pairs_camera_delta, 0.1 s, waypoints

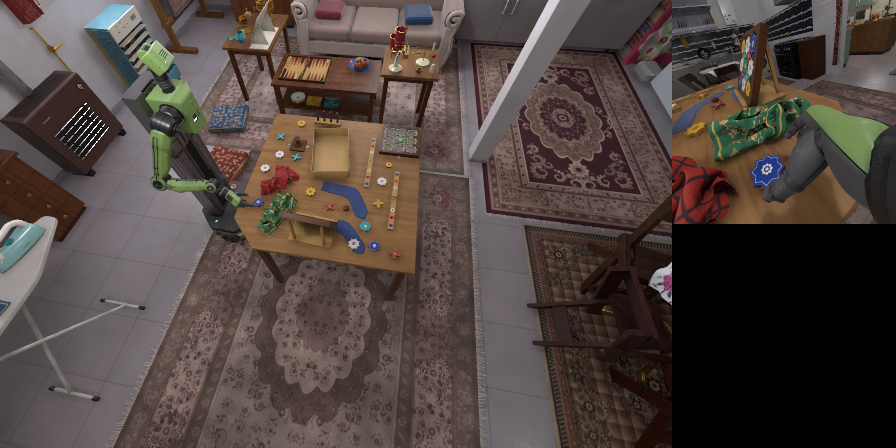R -533 -146 1723, 64 4 77, 48 76 -44, 55, tips 15 -1 125, 16 94 126, 6 43 74, -10 40 66. Base. Camera 1482, -3 -49 -87

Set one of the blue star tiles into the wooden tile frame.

position x=+32 y=+2 z=+38 rotation rx=+0.2 ry=+0.3 rz=+0.0 grip=-8 thumb thumb_x=+0 thumb_y=+6 thumb_z=+0 index index_x=+0 index_y=-5 index_z=+0 middle middle_x=+0 middle_y=+0 middle_z=+0 ring ring_x=+0 ring_y=+0 ring_z=+0
